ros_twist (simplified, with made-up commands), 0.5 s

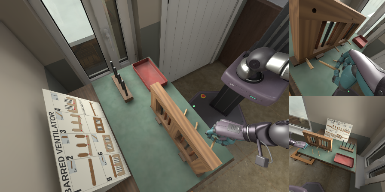R 518 62 78, 17 -5 -98, 20 -98 8, 0, tips 18 35 106, 19 54 108, 6 45 64, -10 42 58, -22 41 52. Base. Camera 812 0 707, -33 -42 -85, -72 69 -6

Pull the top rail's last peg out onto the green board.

twist: {linear: {x: -0.015, y: -0.014, z: -0.090}, angular: {x: 0.11, y: 0.01, z: 0.19}}
gripper: {position: 0.000}
thumb: {thumb_x: 0.000, thumb_y: 0.000, thumb_z: 0.000}
index: {index_x: 0.000, index_y: 0.000, index_z: 0.000}
middle: {middle_x: 0.000, middle_y: 0.000, middle_z: 0.000}
ring: {ring_x: 0.000, ring_y: 0.000, ring_z: 0.000}
little: {little_x: 0.000, little_y: 0.000, little_z: 0.000}
cmd_vel: {linear: {x: 0.000, y: 0.000}, angular: {z: 0.000}}
